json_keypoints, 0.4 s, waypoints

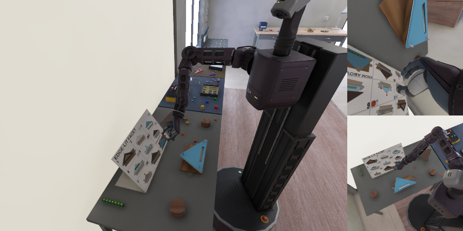R 526 -40 886, 86 20 -47, -44 76 -49, 26, tips 12 20 104, 20 58 105, 5 59 105, -8 34 55, -18 33 50. Base. Camera 553 629 1501, -9 -80 -59, -99 13 -3
{"arm": {"points": [422.9, -63.2, 941.7, 536.5, -56.9, 897.0, 516.5, -22.3, 874.6], "thumb": [12.4, 20.1, 104.2], "index": [20.0, 58.3, 105.0], "middle": [5.1, 58.6, 105.4], "ring": [-8.2, 34.1, 55.1], "little": [-18.3, 33.3, 49.8]}, "base": [0.0, 0.0, 0.000]}

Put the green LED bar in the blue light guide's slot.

{"arm": {"points": [423.7, -62.9, 941.9, 537.2, -56.6, 897.2, 517.3, -22.1, 874.8], "thumb": [12.5, 19.8, 104.2], "index": [20.0, 58.4, 105.0], "middle": [4.8, 58.4, 105.4], "ring": [-8.2, 34.1, 55.2], "little": [-18.2, 33.3, 49.9]}, "base": [81.5, 71.7, 0.217]}
